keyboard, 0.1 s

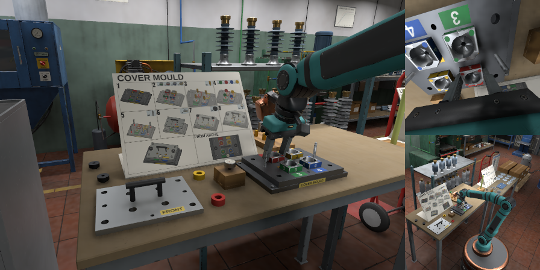R 211 268 679, -10 97 24, -92 0 -40, 46. Base. Camera 315, 0 30 95, 100 -1 0

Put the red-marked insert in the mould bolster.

> f1 z10
